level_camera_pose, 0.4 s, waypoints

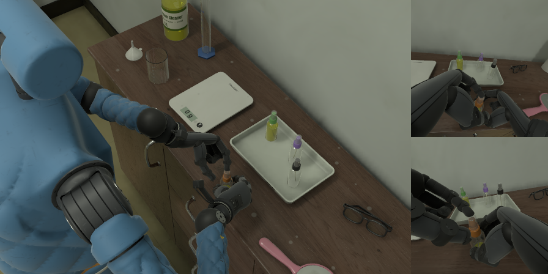R 37 1223 785, -26 68 69, 94 0 35, 26, tips 17 25 123, 25 67 125, 6 68 125, -14 43 57. L 14 1144 779, 40 74 -54, -68 -16 -72, 17, tips 16 -23 123, 25 -68 124, 6 -44 75, -13 -40 66. Camera 1273, -1 79 61, 100 2 0
R509806446474568569594500535026t500500500i500500500m500500500r500500500 L503786445540574446432484428017t500500500i500500500m500500500r500500500

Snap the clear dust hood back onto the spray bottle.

R509806446474568569594500535012t503526491i499486496m500487495 L503789445539575446433483428019i500497501m500500499
